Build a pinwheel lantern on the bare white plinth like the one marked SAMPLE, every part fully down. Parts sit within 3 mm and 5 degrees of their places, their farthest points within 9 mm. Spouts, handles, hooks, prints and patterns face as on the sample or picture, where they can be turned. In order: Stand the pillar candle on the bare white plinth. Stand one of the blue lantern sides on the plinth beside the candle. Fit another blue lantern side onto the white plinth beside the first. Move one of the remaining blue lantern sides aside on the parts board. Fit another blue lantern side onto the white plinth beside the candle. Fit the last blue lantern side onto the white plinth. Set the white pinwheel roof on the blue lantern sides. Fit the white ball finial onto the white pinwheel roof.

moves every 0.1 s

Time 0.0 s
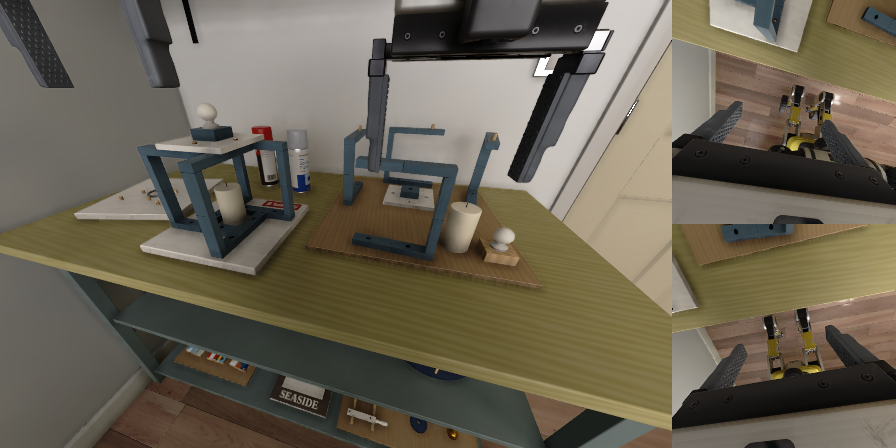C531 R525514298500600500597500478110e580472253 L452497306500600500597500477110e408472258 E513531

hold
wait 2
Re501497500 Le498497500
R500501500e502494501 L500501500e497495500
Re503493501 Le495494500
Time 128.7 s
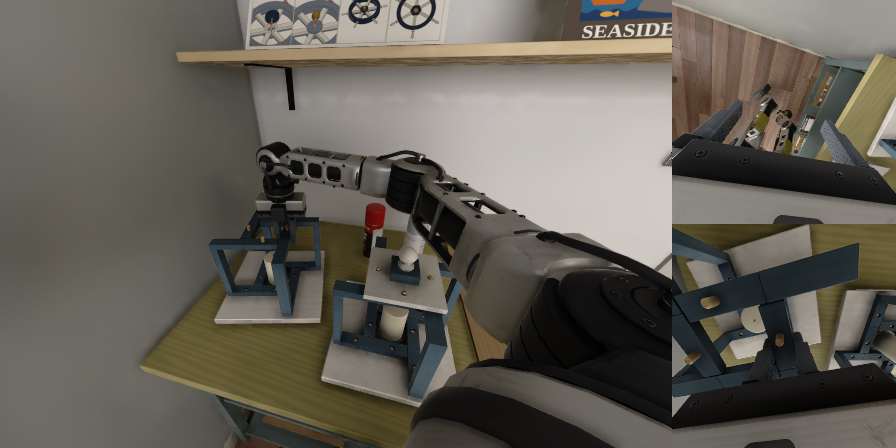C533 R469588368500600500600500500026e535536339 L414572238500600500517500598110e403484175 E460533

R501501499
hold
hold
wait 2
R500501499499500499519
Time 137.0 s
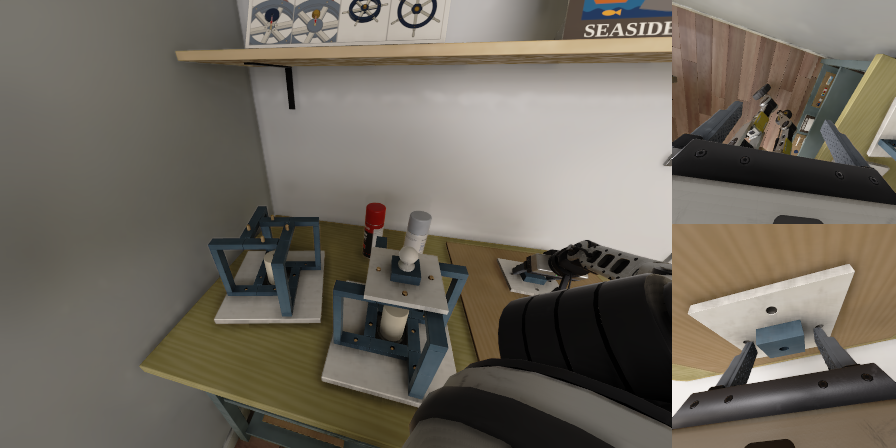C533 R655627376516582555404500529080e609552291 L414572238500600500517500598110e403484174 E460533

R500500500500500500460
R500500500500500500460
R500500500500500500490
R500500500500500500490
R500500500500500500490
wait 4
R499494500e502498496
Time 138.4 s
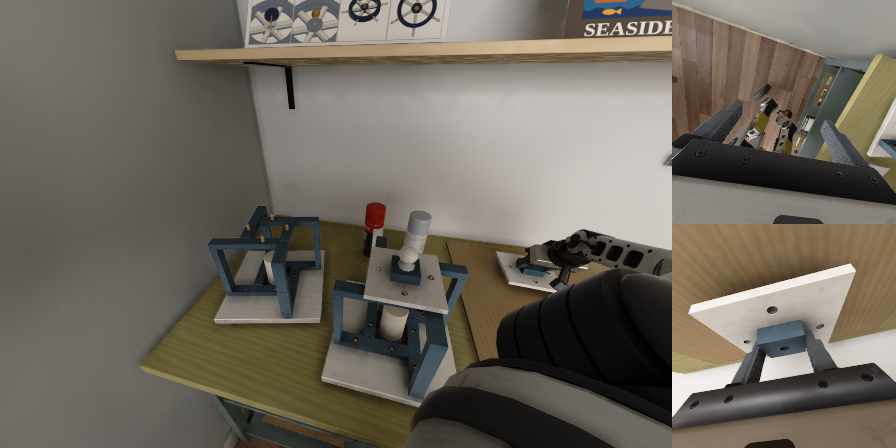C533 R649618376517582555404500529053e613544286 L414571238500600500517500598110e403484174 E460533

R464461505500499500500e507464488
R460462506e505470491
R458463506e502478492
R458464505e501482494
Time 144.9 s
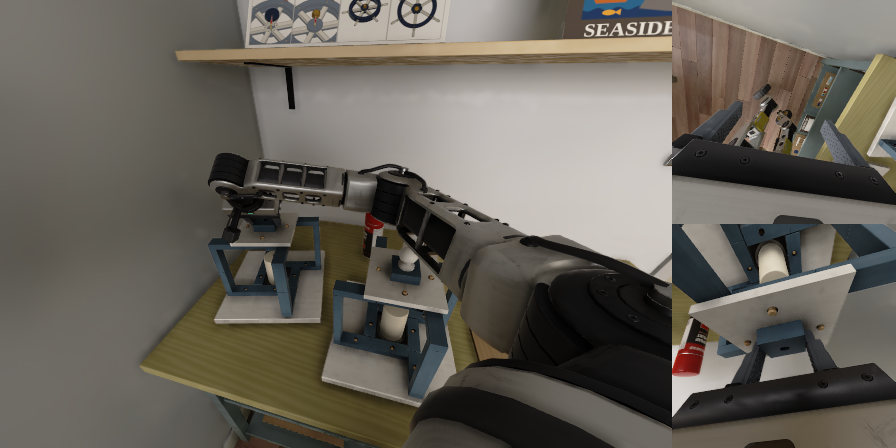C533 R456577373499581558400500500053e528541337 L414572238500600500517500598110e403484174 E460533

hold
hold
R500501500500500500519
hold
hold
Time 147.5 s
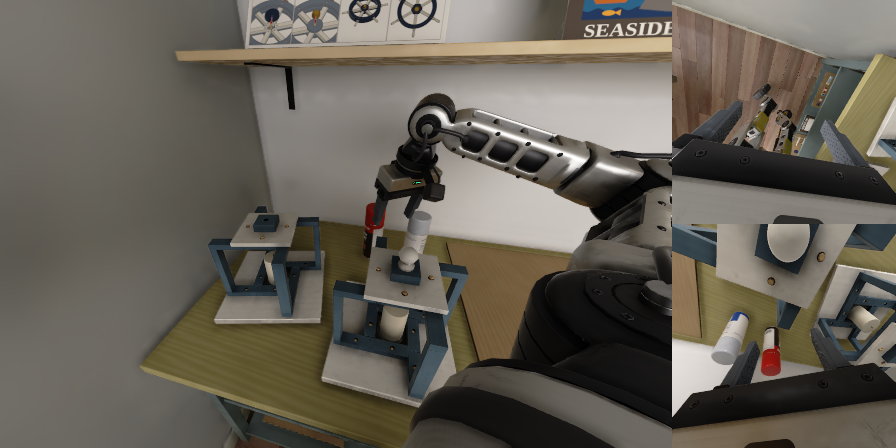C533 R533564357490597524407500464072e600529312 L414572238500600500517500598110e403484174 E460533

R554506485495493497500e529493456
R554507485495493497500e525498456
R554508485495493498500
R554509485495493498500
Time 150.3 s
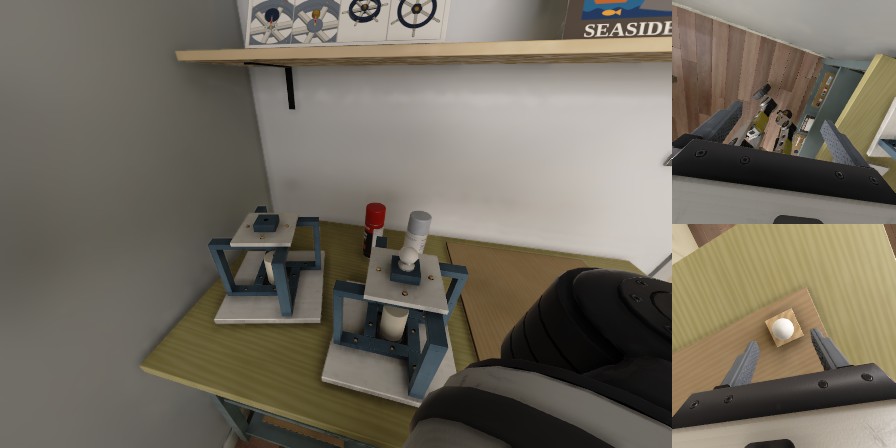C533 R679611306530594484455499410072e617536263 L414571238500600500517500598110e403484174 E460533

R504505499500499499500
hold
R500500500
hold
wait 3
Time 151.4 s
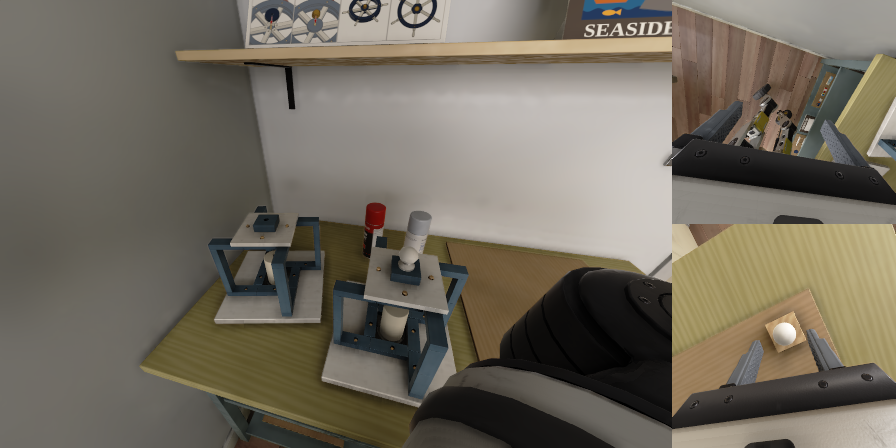C533 R681615305531594484455500410062e616539265 L414572238500600500517500598110e403484174 E460533

R506520497
R506518497
R505513497
R503509498
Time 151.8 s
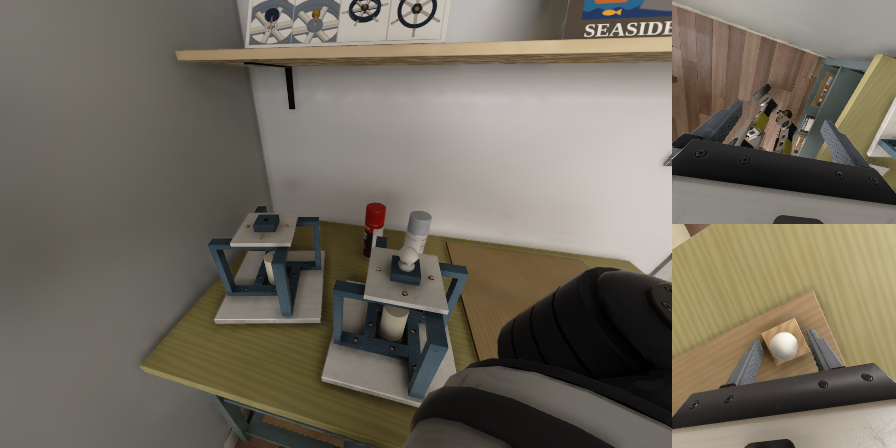C533 R683623304531594484455500410062e616545268 L414571238500600500517500598110e403484174 E460533

hold
hold
hold
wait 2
R502501499501500500500
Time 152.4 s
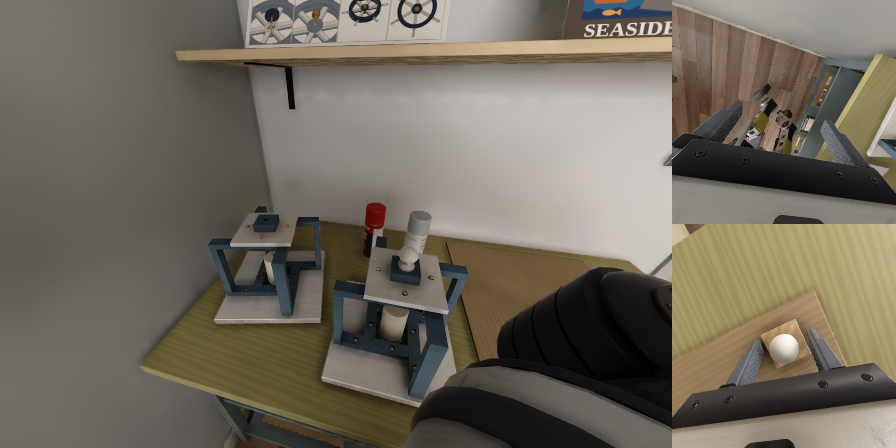C533 R684624304531594484456500410062e615546269 L414571238500600500517500598110e403484174 E460533

R503501499
R502501499
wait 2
R500500500500500500460
R500500500500500500460
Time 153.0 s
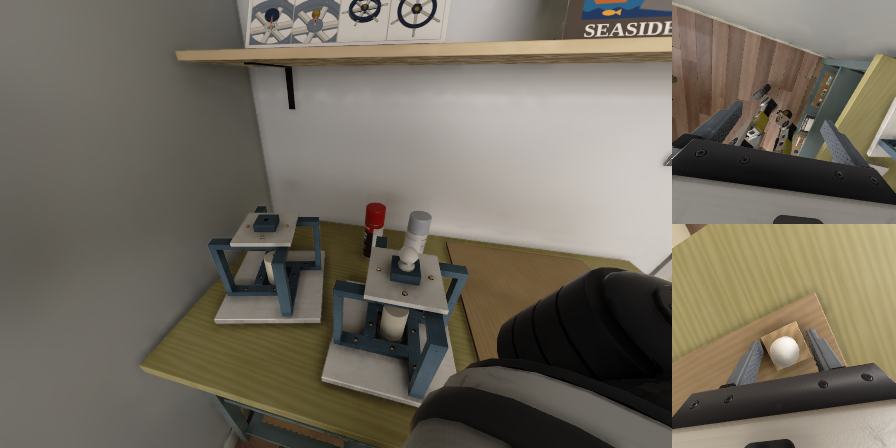C533 R684624303531594485456500410062e615546269 L414571238500600500517500598110e403484174 E460533

R500500500500500500460
hold
R500500500500500500460
R500500500500500500466
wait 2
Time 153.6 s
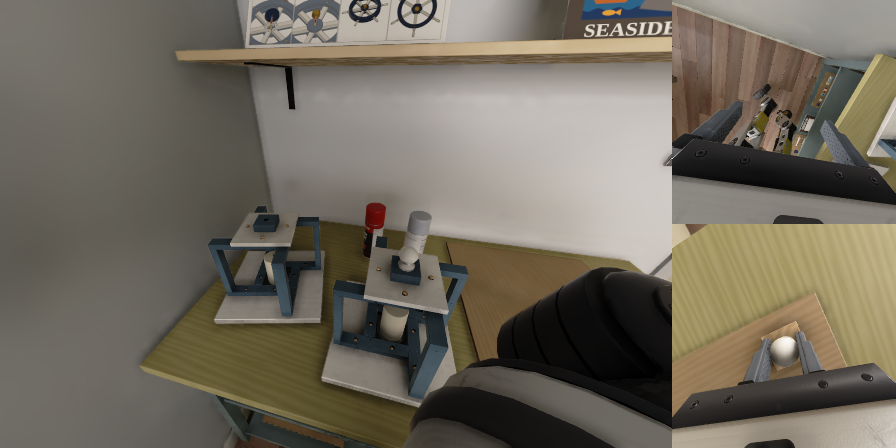C533 R684624303531594485456501410033e615546269 L414571238500600500517500598110e403484174 E460533

R500493500
R499486501
R493477503500498500500e504486488
R486472507500497500500
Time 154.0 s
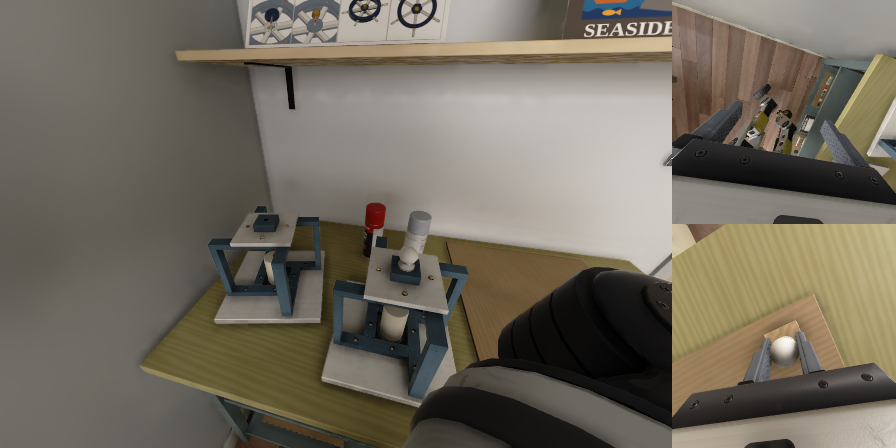C533 R683619304531594486457500410033e616542266 L414571238500600500517500598110e403484174 E460533

R474469514500494500500
R464470519500492501500
R458472522500491501500e499477485
R457474523501491500500e499482488
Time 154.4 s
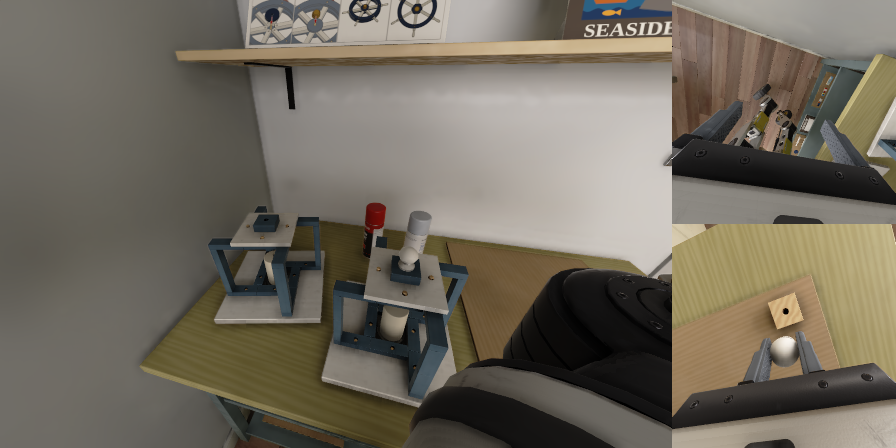C533 R669606311532594489466501406033e617531259 L414572238500600500517500598110e403484174 E460533

R456475523501490500500
R455476522501490501500
R454477522501491501500e499488499
R455477522501491501500e499490501
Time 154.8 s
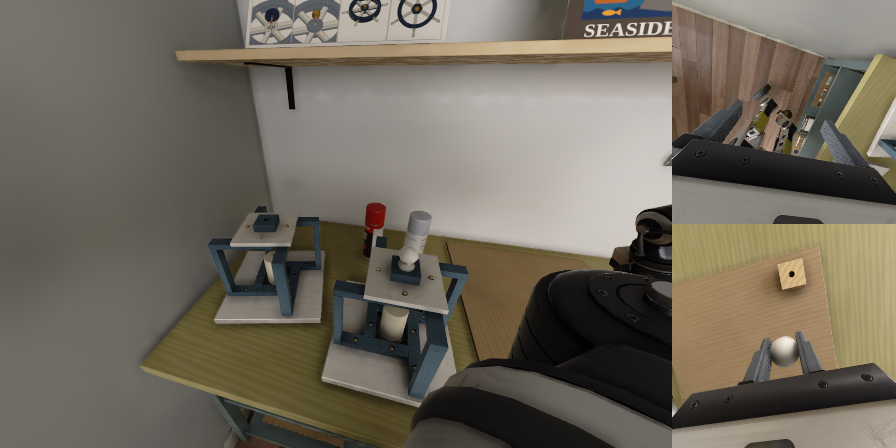C533 R650596321533594495480502402033e616524256 L414572238500600500517500598110e403484174 E460533

R455477522501490501500e499490503
R454478522501490501500e500493507
R453479522501490500500e500494510
R452480522501490500500e500494514
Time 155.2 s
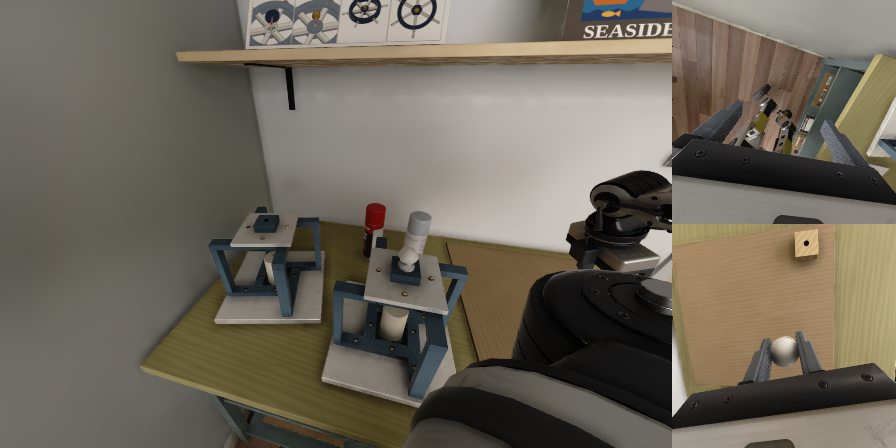C533 R633587329533594501493504400033e616521258 L414572238500600500517500598110e403485174 E460533

R452480521501490501500e500496516
R452480520502491501500e500498519
R452482520502491501500e500500522
R451483520501490501500e499500527
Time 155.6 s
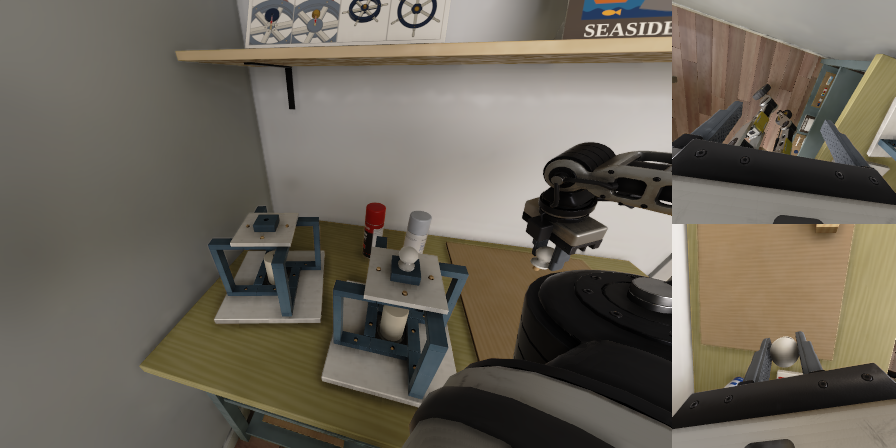C533 R610577339532594509509506401033e616519266 L414571238500600500517500598110e403484174 E460533

R450484520501490501500e498501530
R450484519502490501500e496503533
R449485519501490501500e495505536
R449487519501490501500e492506540
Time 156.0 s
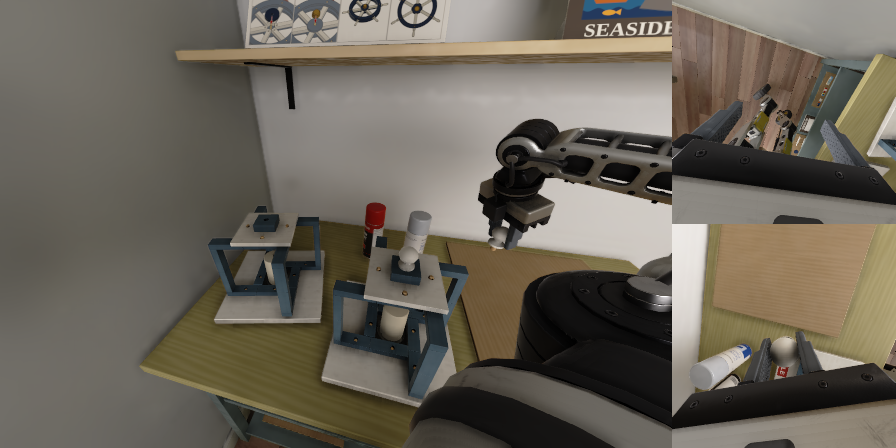C533 R588570347529594515523508403033e614520280 L414571238500600500517500598110e403484174 E460533

R448489518501491501500e489510543
R447490517501491501500
R447491516501491501500
R447492516501491501500
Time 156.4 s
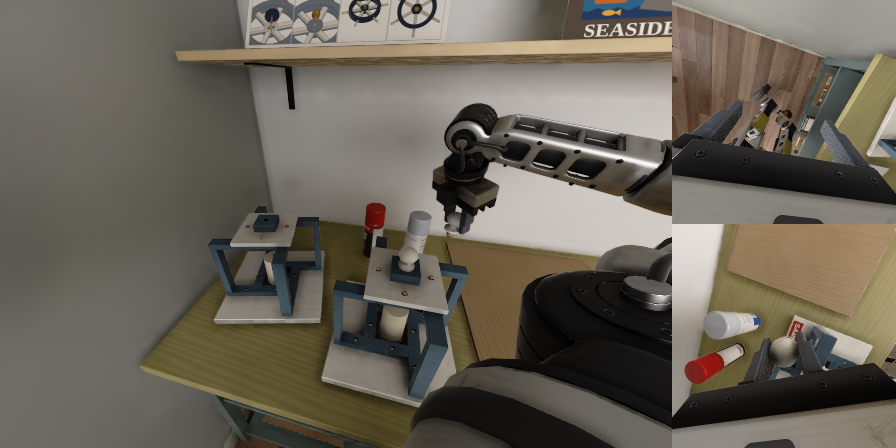C533 R569566354526595519535509407033e608525300 L414572238500600500517500598110e403484174 E460533

R447493516500491501500
R447494515500492501500
R446495513500492500500
R446496513500492500500e458514540
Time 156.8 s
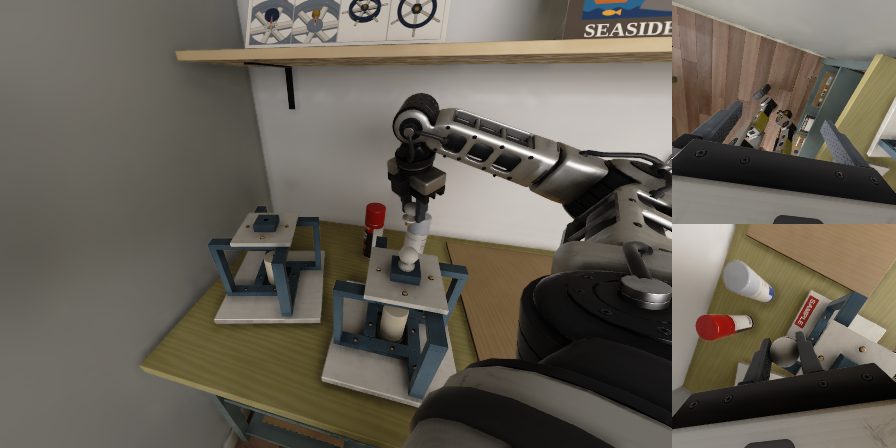C533 R543563361522595523547510412033e593532319 L414572238500600500517500598110e403484174 E460533

R445497512500493500500e456504534 Le501499501
R445497511500493500500e456496530
R446497511500493499500e455494526
R446498510499494499500e453490521 Le499502499
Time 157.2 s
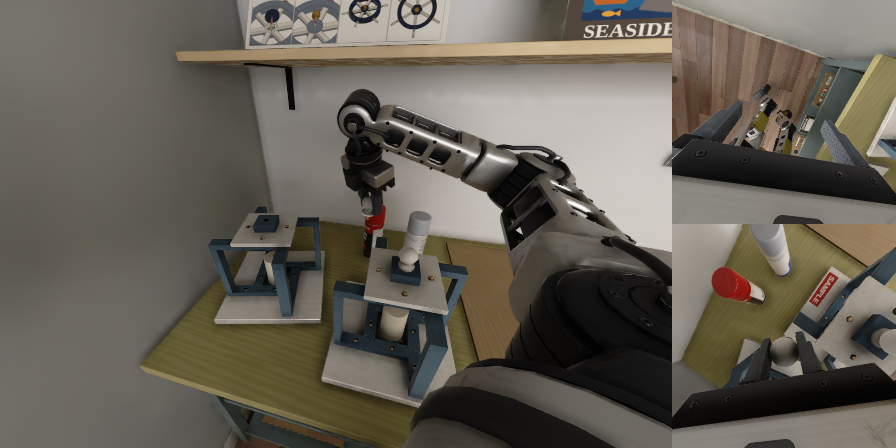C533 R520562366521595524556509418033e574532332 L414572238500600500517500598110e403484175 E460533

R445499509499494499500e452486517
R445499509499494499500e453479512
R445499508499494499500e452476508
R446499508499495498500e448476504
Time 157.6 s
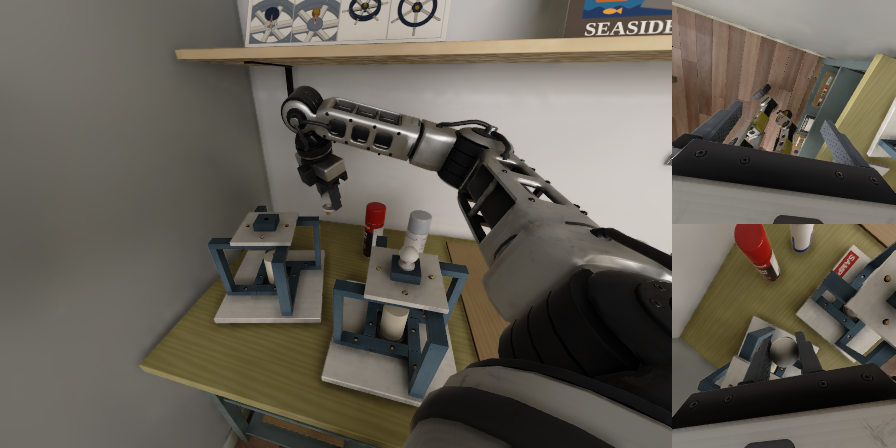C533 R499561369521595524562506422033e553523338 L414571238500600500517500598110e403484174 E460533

R445500507499495498500e445480500
R446501507500495499500e444488497
R447503506500495499500
R450505506499496498500
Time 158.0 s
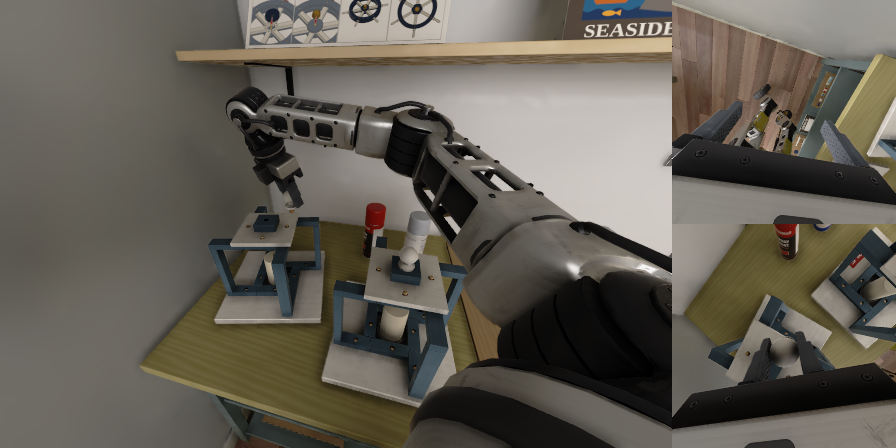C533 R473561372523594525568503427033e529518337 L414572238500600500517500598110e403484174 E460533

R457506504499496498500
R466507503
R479508502500498500500
R489508501
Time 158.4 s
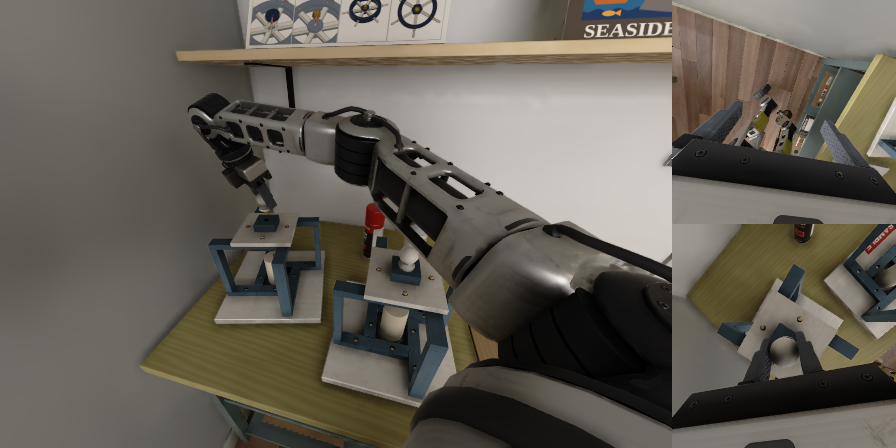C533 R458564374524594525571500430033e511519331 L414572238500600500517500598110e403484174 E460533

R496505501
hold
hold
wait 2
R501504501
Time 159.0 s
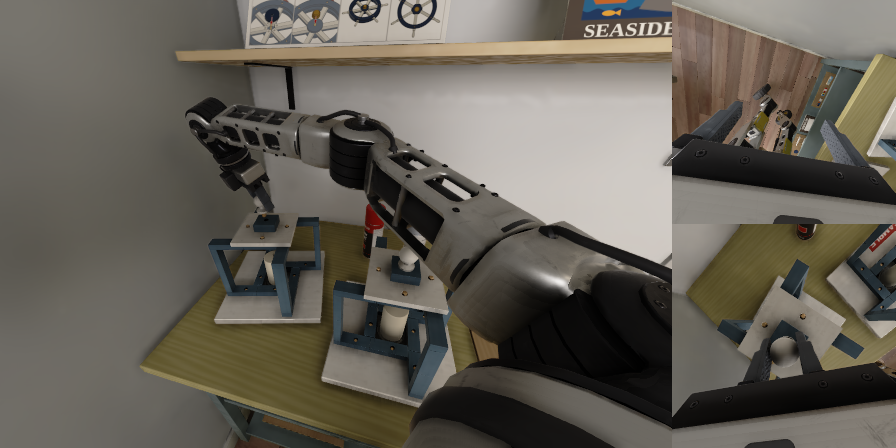C533 R457565374523594525571501430033e510520331 L414572238500600500517500598110e403484174 E460533

R501507502
R501507502
R501505501
R500504500
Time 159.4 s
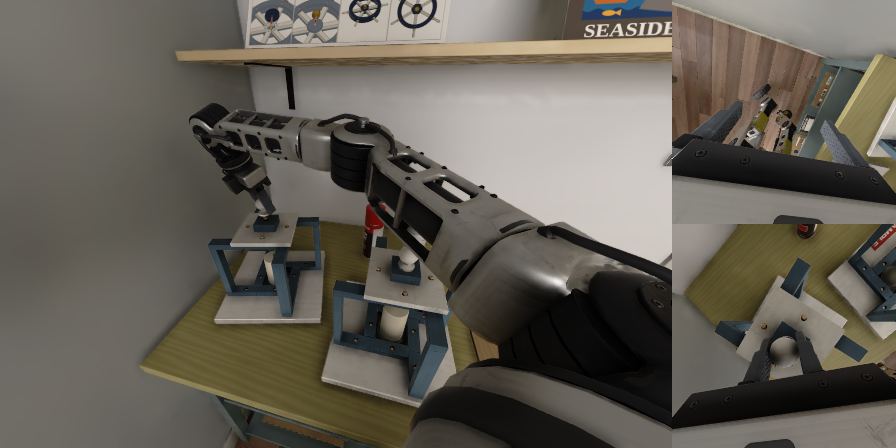C533 R458568375524594525571501430033e510521331 L414572238500600500517500598110e403484174 E460533

R500504500
R500505500
R500506500
R500505500
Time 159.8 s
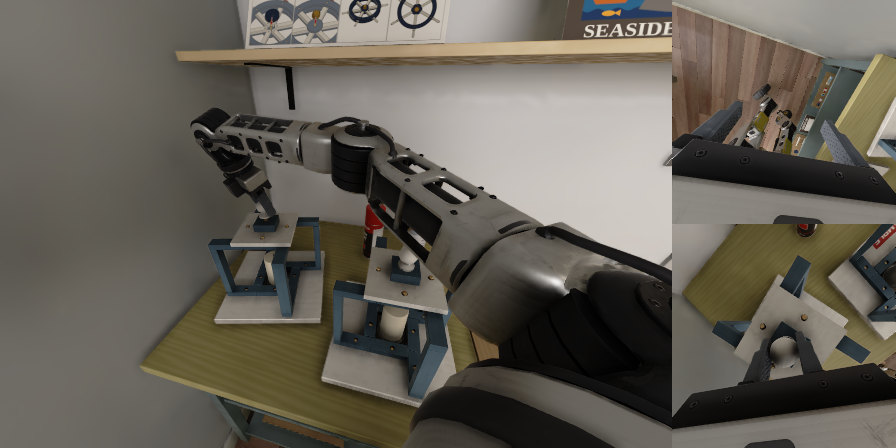C533 R458570375524594525571501430033e510522332 L414572238500600500517500598110e403484174 E460533

hold
hold
R500508500
R500515500
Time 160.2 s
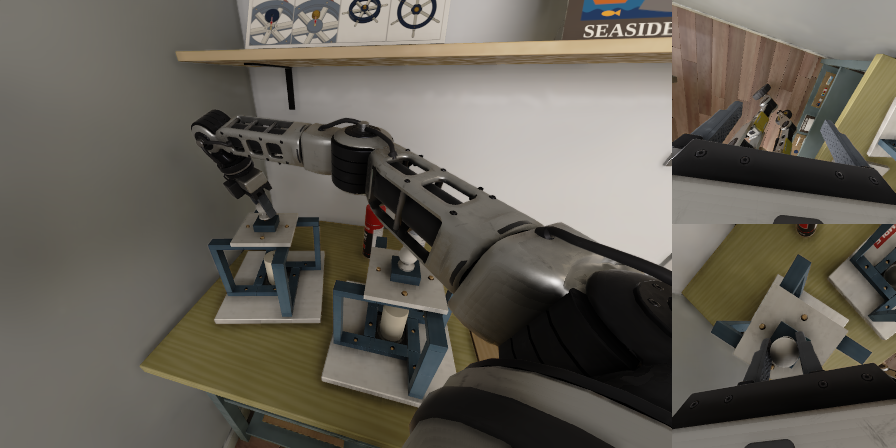C533 R458571375523594525571501430033e510523332 L414572238500600500517500598110e403484174 E460533

R500518500
R500517500
R500517500
hold
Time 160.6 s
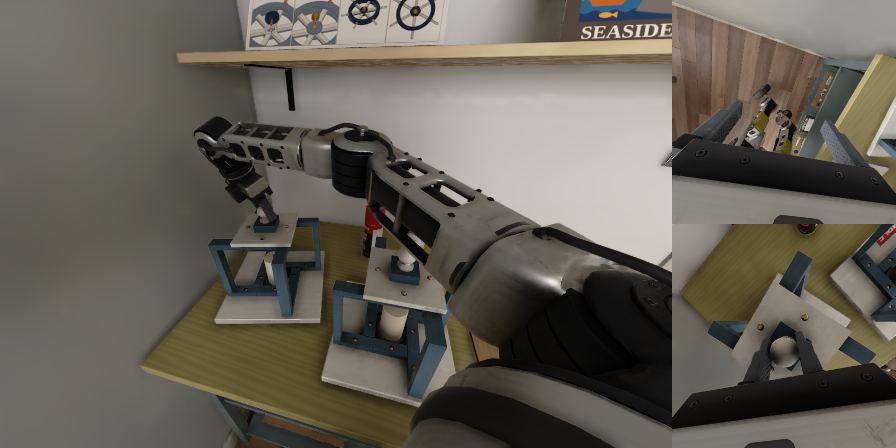C533 R457573375523594525571501430033e510524332 L414572238500600500517500598110e403484175 E460533

hold
R500510500
R500503500
R500502500
hold
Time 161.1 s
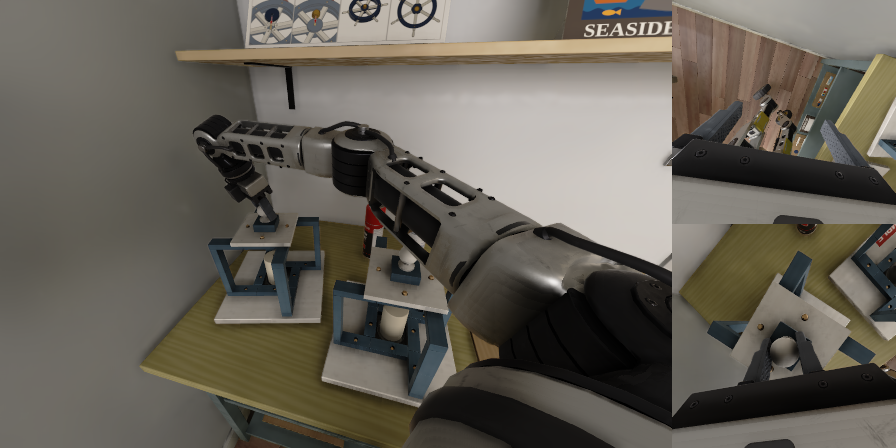C533 R458572375523594525571501430033e511523332 L414572238500600500517500598110e403484174 E460533

hold
hold
R500502500500500500521
hold
hold
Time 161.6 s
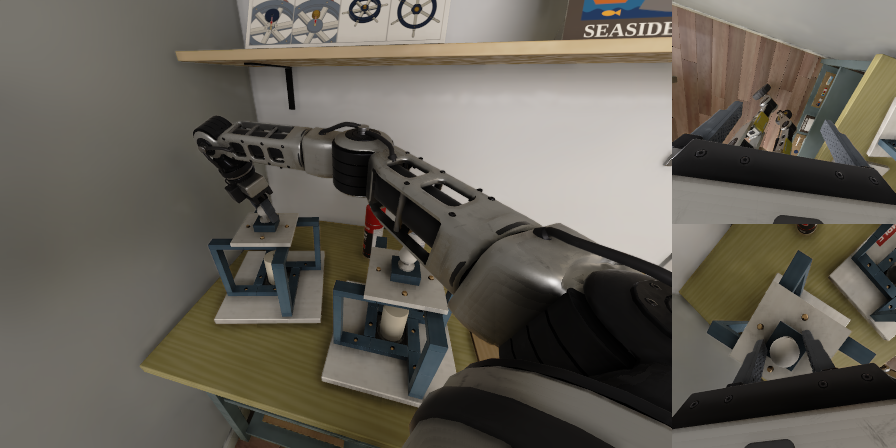C533 R458573375523594525571501430050e511524332 L414572238500600500517500598110e403484174 E460533

R500500500
hold
hold
R500495500
R500488500
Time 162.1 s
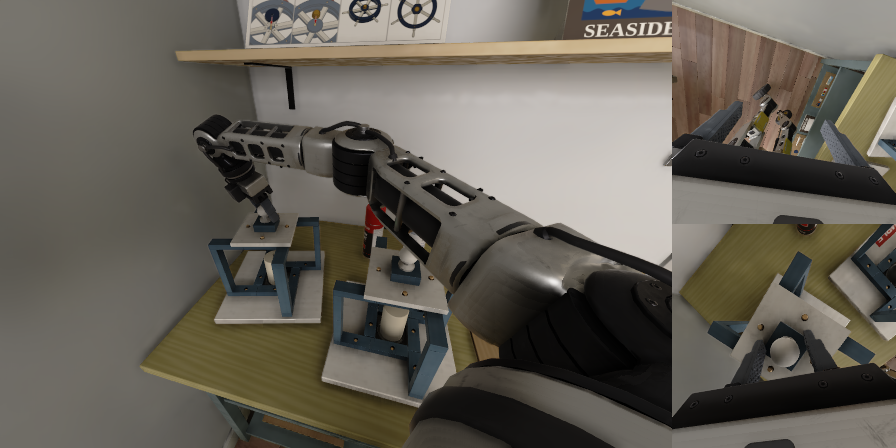C533 R458572375524594525571501430054e511523332 L414572238500600500517500598110e403484174 E460533

R499479500
R499472498501499501500
R497469491503499504500
R496471484504500506500
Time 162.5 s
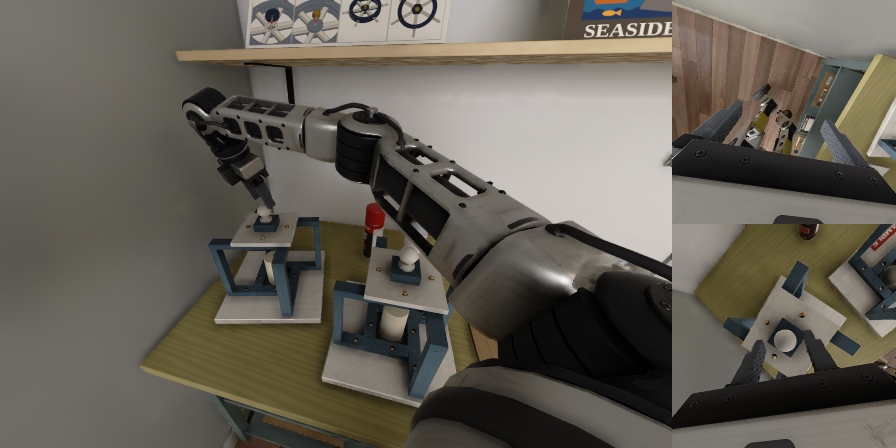C533 R457561373521594527572504431054e512518332 L414572238500600500517500598110e403484174 E460533

R494473476505501507500
R492476472505500507500
R493480474505500506500
R495484480503500505500
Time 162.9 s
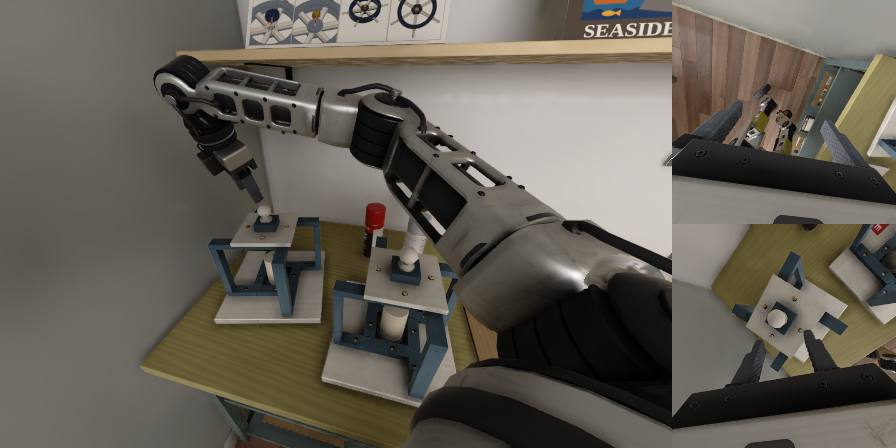C533 R454550361511593535571518431054e518513333 L414572238500600500517500598110e403484174 E460533

R496489487502500504500
R498494492501500502500
R499498496
R499499499500500500500
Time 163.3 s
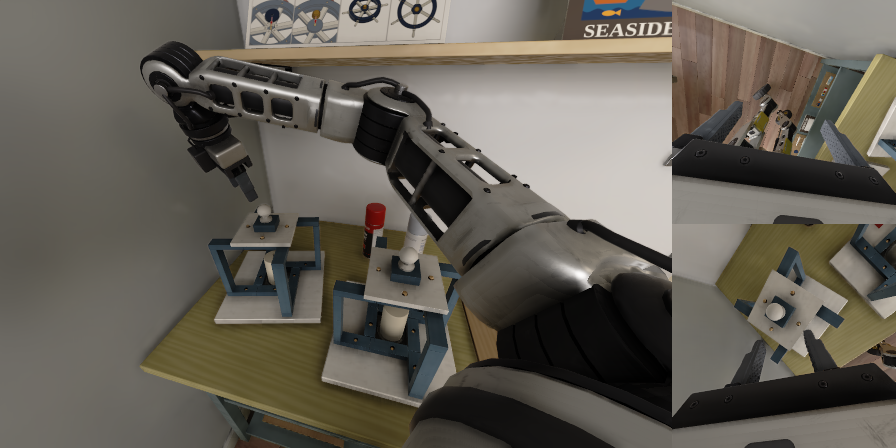C533 R453548358508593536570521432054e519511333 L414572238500600500517500598110e403484174 E460533

hold
R500500500
hold
hold
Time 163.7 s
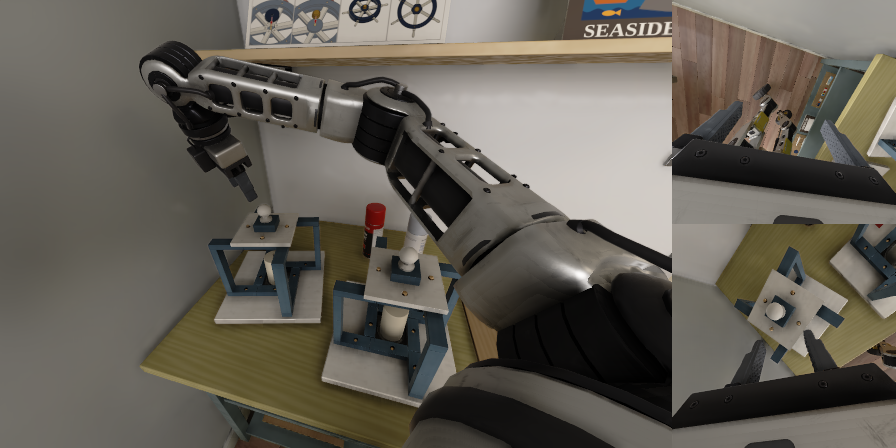C533 R453548358508593536570521432054e519511333 L414572238500600500517500598110e403484174 E460533

hold
hold
hold
hold
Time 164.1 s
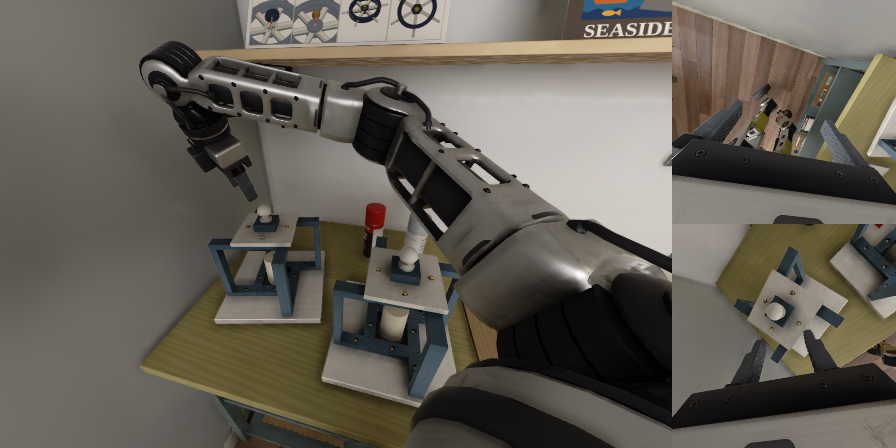C533 R453548358508593536570521432054e519511332 L414572238500600500517500598110e403484174 E460533

done
